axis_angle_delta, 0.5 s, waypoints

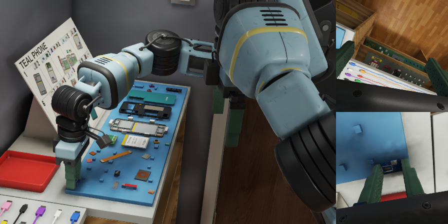R 616 -113 27, 0 -1 -100, 27 96 -1, 29. L 331 157 335, 0 0 -100, 0 100 0, 110. Base. Camera 538 923 744, -12 -88 -45, -99 10 7

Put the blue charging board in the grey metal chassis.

right position: -12.0 -13.7 2.7; rotation: 0.44 0.10 0.89 0.6; gripper: 2.6
left position: 0.0 0.0 0.0
base: 0.0 0.0 0.0
